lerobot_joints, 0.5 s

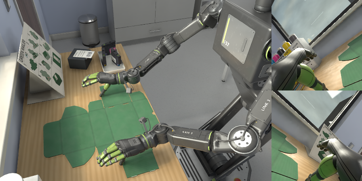R joints 34 28 -50 71 -49 -40 96, 682 -249 854, 71 -16 -69, 68 -9 72, 96, tips 15 -9 124, 21 106 124, 4 106 125, -13 107 122, -28 104 102. L joints 47 26 -75 70 -39 -53 104, 681 182 854, 70 14 -70, -70 -7 -72, 96, tips 16 11 123, 21 -106 124, 4 -106 125, -13 -107 122, -28 -104 102. Torso joints 455. Base. Camera 723 672 1641, -21 -72 -66, -96 29 -1
{"right_j1.pos": 34.0, "right_j2.pos": 27.5, "right_j3.pos": -49.6, "right_j4.pos": 70.6, "right_j5.pos": -49.2, "right_j6.pos": -39.8, "right_j7.pos": 96.2, "right_grip.pos": 100, "right_thumb_x.pos": 15.3, "right_thumb_y.pos": -9.2, "right_thumb_z.pos": 124.0, "right_index_x.pos": 21.1, "right_index_y.pos": 105.7, "right_index_z.pos": 124.2, "right_middle_x.pos": 4.0, "right_middle_y.pos": 106.4, "right_middle_z.pos": 125.3, "right_ring_x.pos": -12.5, "right_ring_y.pos": 106.7, "right_ring_z.pos": 121.6, "right_little_x.pos": -28.2, "right_little_y.pos": 104.4, "right_little_z.pos": 102.2, "left_j1.pos": 47.3, "left_j2.pos": 26.4, "left_j3.pos": -75.5, "left_j4.pos": 70.2, "left_j5.pos": -38.8, "left_j6.pos": -53.1, "left_j7.pos": 104.3, "left_grip.pos": 100, "left_thumb_x.pos": 15.8, "left_thumb_y.pos": 11.1, "left_thumb_z.pos": 123.3, "left_index_x.pos": 21.1, "left_index_y.pos": -105.7, "left_index_z.pos": 124.2, "left_middle_x.pos": 4.0, "left_middle_y.pos": -106.3, "left_middle_z.pos": 125.3, "left_ring_x.pos": -12.5, "left_ring_y.pos": -106.9, "left_ring_z.pos": 121.6, "left_little_x.pos": -28.1, "left_little_y.pos": -104.4, "left_little_z.pos": 102.2, "t1.pos": 455.2, "forward.pos": 0.0, "left.pos": 0.0, "turn_left.pos": 0.0}

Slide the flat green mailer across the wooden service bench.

{"right_j1.pos": 22.0, "right_j2.pos": 31.4, "right_j3.pos": -49.1, "right_j4.pos": 90.9, "right_j5.pos": -49.6, "right_j6.pos": -51.3, "right_j7.pos": 90.4, "right_grip.pos": 100, "right_thumb_x.pos": 15.5, "right_thumb_y.pos": -16.7, "right_thumb_z.pos": 121.8, "right_index_x.pos": 21.1, "right_index_y.pos": 105.6, "right_index_z.pos": 124.3, "right_middle_x.pos": 3.9, "right_middle_y.pos": 106.3, "right_middle_z.pos": 125.3, "right_ring_x.pos": -12.6, "right_ring_y.pos": 106.7, "right_ring_z.pos": 121.6, "right_little_x.pos": -28.2, "right_little_y.pos": 104.3, "right_little_z.pos": 102.2, "left_j1.pos": 38.0, "left_j2.pos": 39.5, "left_j3.pos": -74.1, "left_j4.pos": 91.7, "left_j5.pos": -41.4, "left_j6.pos": -61.1, "left_j7.pos": 102.8, "left_grip.pos": 100, "left_thumb_x.pos": 14.8, "left_thumb_y.pos": 16.1, "left_thumb_z.pos": 122.3, "left_index_x.pos": 21.1, "left_index_y.pos": -105.7, "left_index_z.pos": 124.2, "left_middle_x.pos": 4.0, "left_middle_y.pos": -106.2, "left_middle_z.pos": 125.3, "left_ring_x.pos": -12.5, "left_ring_y.pos": -106.9, "left_ring_z.pos": 121.5, "left_little_x.pos": -28.1, "left_little_y.pos": -104.4, "left_little_z.pos": 102.2, "t1.pos": 455.1, "forward.pos": 0.0, "left.pos": 0.0, "turn_left.pos": 0.0}
